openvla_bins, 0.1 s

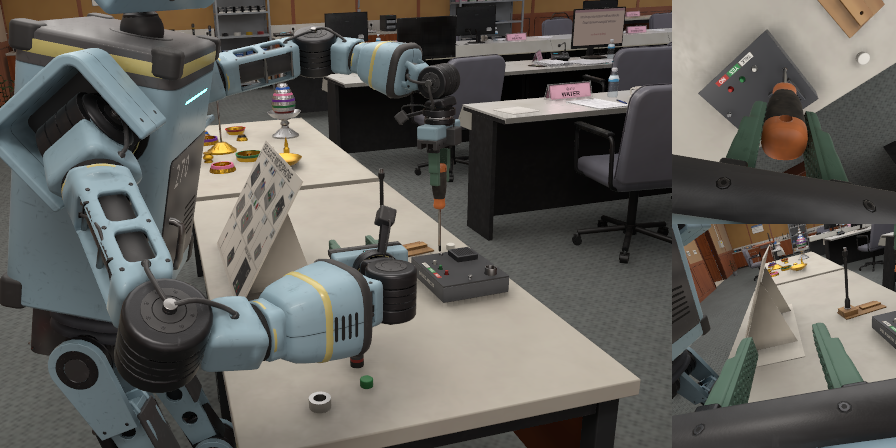R 26 35 1079, -23 -26 94, 97 -11 20, 50. L 226 -100 1446, 6 95 31, 59 -28 76, 32. Base. Camera 608, -4 -94 -33

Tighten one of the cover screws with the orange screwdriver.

128 128 128 128 128 128 117 128 128 128 126 86 113 2 128 128 128
